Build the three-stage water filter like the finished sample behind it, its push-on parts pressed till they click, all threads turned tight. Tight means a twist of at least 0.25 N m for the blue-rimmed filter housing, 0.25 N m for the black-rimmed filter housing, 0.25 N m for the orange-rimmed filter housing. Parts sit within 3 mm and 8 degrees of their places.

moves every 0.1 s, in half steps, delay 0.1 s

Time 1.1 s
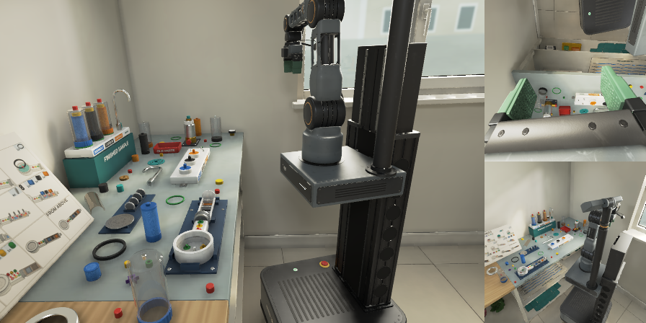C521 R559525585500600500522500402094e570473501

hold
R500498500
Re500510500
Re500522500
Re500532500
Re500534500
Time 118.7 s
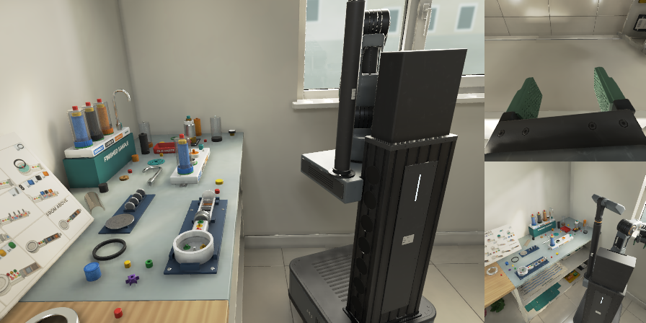C521 R629561605500600500402500481077e618483524

B541504586
R498500499 B541504588
R498500499 B542505588
B543505589
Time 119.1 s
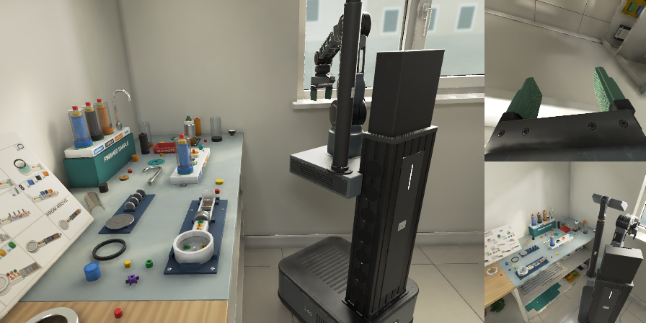C521 R597561619500600500410500457077e607483538

B543505588
B542504584
B541504584
B541504584
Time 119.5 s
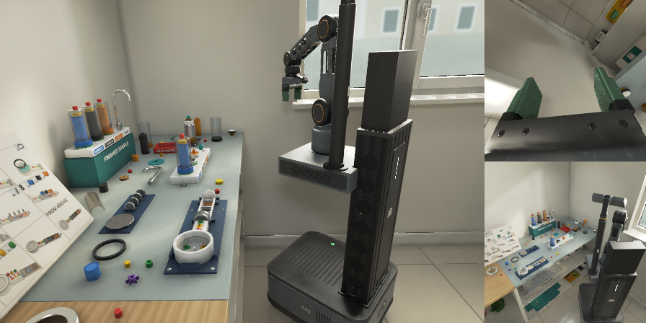C521 R562561625500600500424500435077e592483549

B540504583
B539504579
B537504576
B535504573
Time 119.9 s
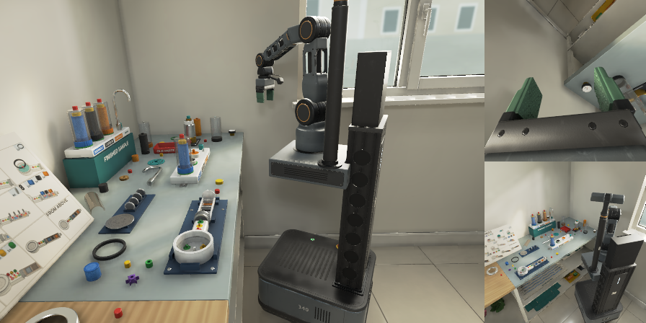C521 R528561622500600500442500419077e575483556

B533503568
B531503564
B530503559
B527503555
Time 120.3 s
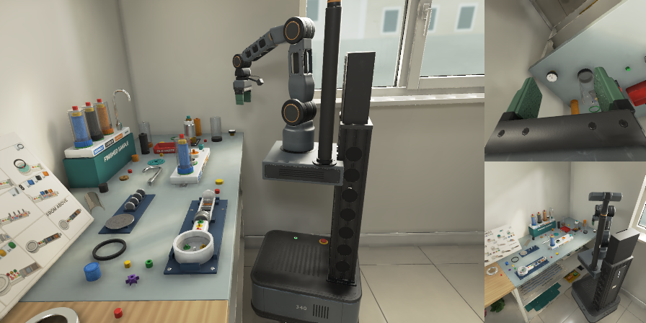C521 R501561613500600500460500409077e561483559

B525502547
R502500501 B521502541
B519502536
B516502531
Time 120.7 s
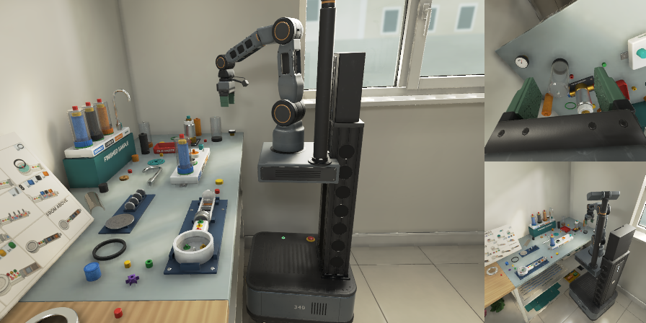C521 R483561604500600500474500404077e549483558

B513502525
B510501519
R502498501 B507501514
B504501508
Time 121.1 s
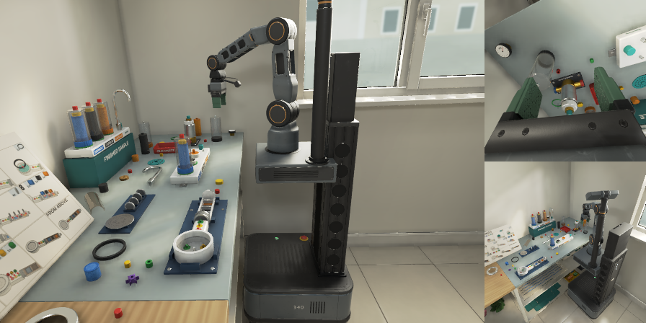C521 R474561598500600500481500402077e543483557

hold
R502500501
hold
hold
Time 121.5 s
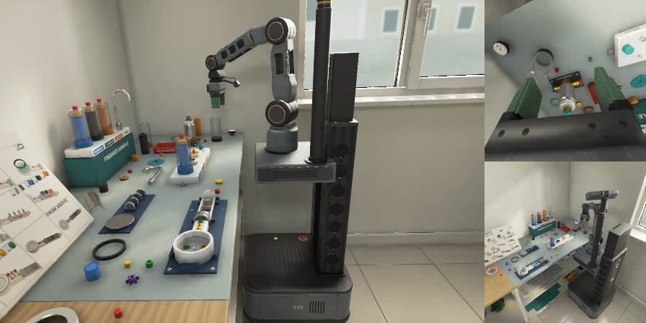C521 R474561598500600500481500402077e542483557

R482480510 B500500500
R460462522500498500500
R432466538501496503500
R413482549500494504500
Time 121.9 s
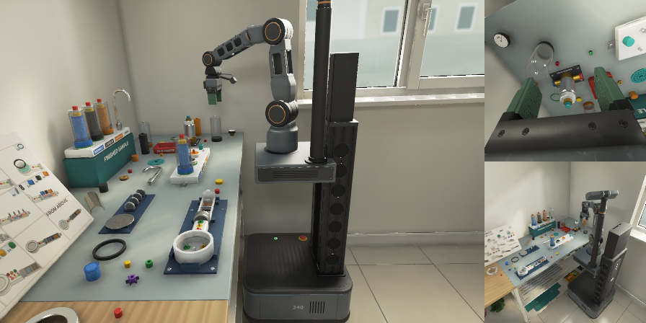C521 R468556601500600500482500402077e540483559

R401500556500492507500
R399514560500492507500
R400520558502492508500
R398522557502490508500
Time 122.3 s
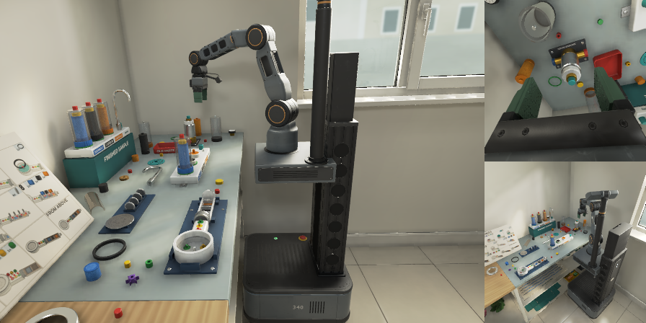C521 R448556613496600500487499401077e523487569

R397524556502490508500
R398526557501490510500
R401534556502492508500
R407542555502492508500
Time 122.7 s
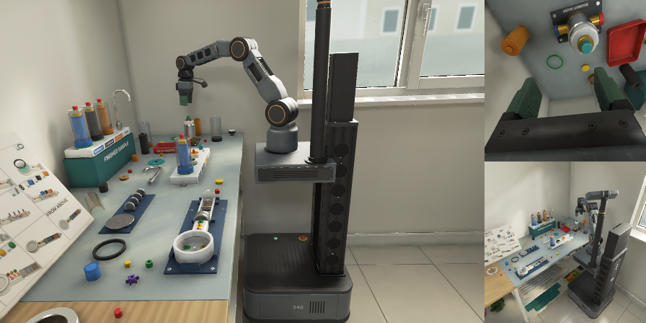C521 R427561624491600500494499400077e506497580

R416564547501494506500
R429584538501496506500
R443598531501496506500
R453604527
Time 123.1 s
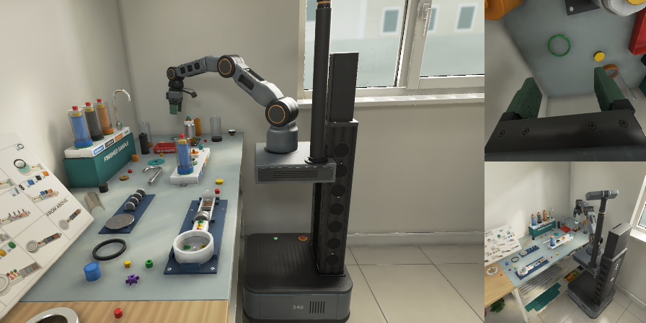C521 R411575634487599500498500400077e491514589

R467604519
R478602512
R487582506
R493560503
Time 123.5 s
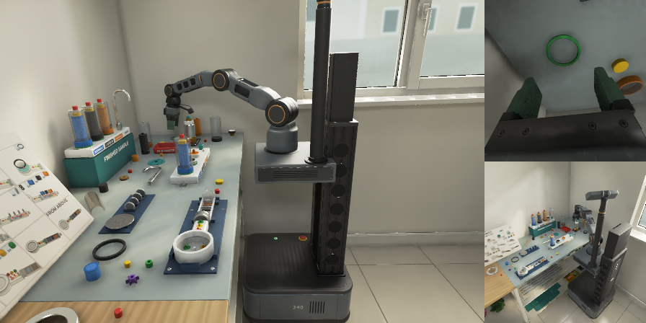C521 R405596637486599500499500400077e483529594

R497530501
hold
hold
R504516498
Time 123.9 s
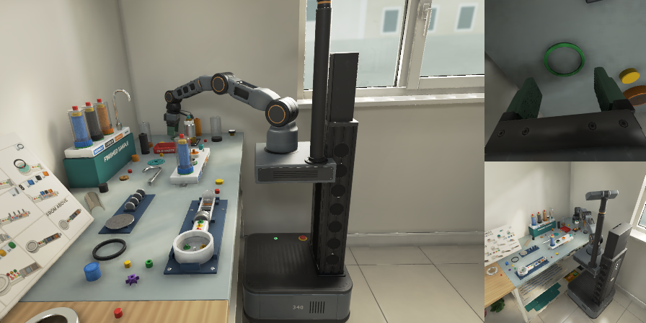C521 R405602637486599500499500400077e482533594

R505532496
R502536497
R499530497
R498518499
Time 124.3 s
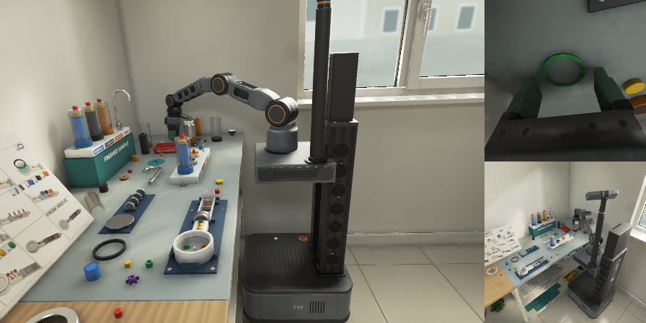C521 R405608637486599500499500400077e482534594

hold
hold
R500502500500500500471
hold
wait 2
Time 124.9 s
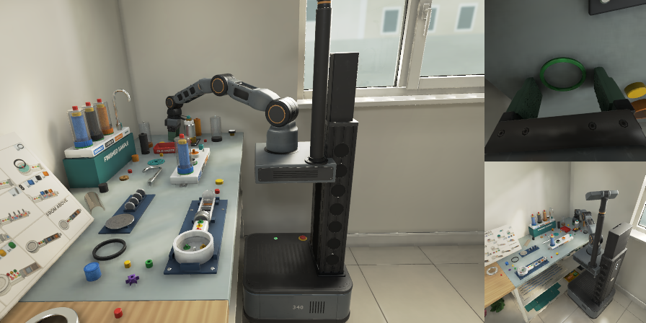C521 R405609637486599500499500400077e481535595

R499502502
hold
hold
hold
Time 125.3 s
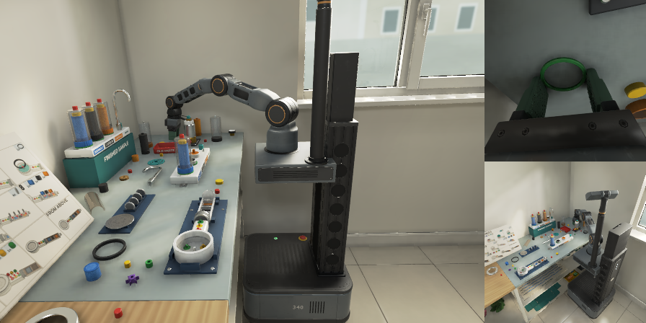C521 R405609637486599500499500400057e481535595

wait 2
R501474498
R501442498
R503402492500498500500
R507382485
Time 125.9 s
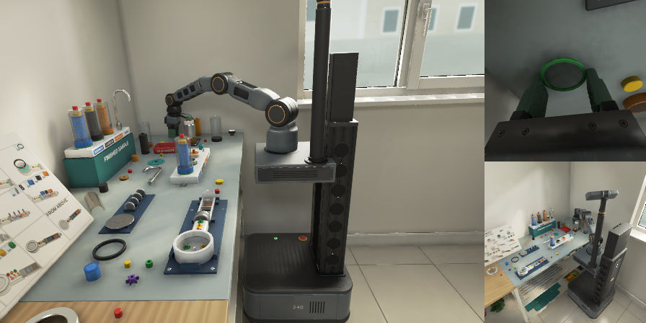C521 R405604636486599500499500400057e482532594

R513374468500498500500
R522380450500498500500
R530388429
R536402416
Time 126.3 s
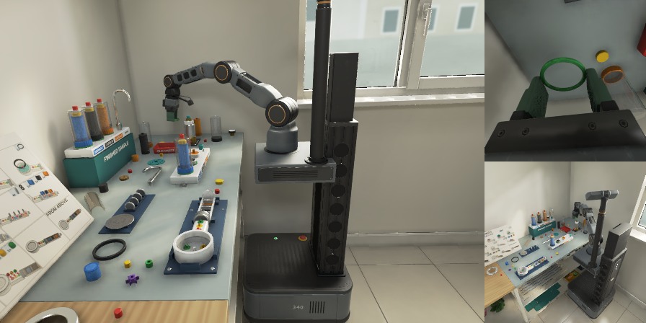C521 R408579630486599500500500400057e488518589

R544430400
R548460386
R551486376
R552504375
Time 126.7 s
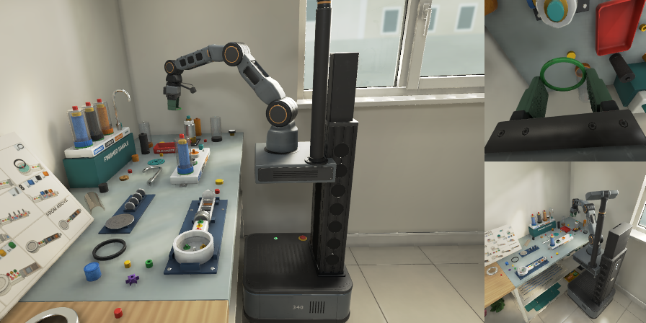C521 R416564610486599501500501400057e500500576

R552522375
R551532376498498499500
R550536378498496499500
R550538378498494499500
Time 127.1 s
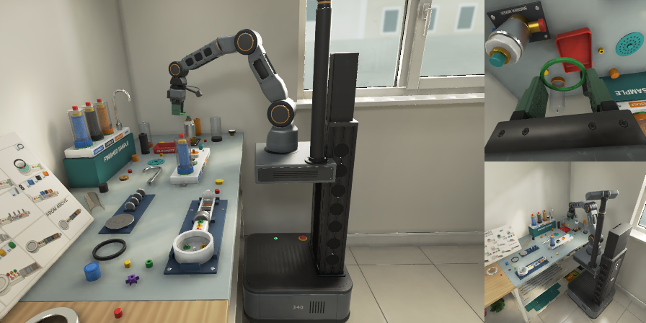C521 R427567585486599500501501400057e512491564

R551538376498492499500
R550538378498490499500
R550540378498486499500
R550544383500482500500
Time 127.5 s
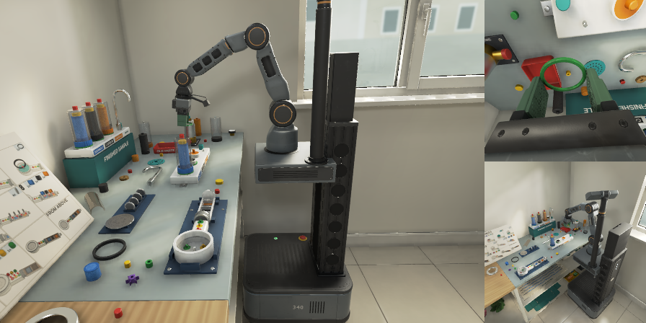C521 R438574560486599500506500400057e520487557

R543554397500482500500
R534564420498484499500
R521560444498488499500
R511548467497490501500
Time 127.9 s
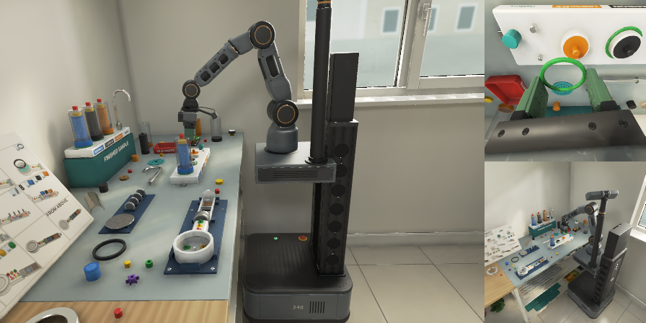C521 R447585539486599498518501402057e522486552

R505526484
R500510496500498500500
R500500500
hold
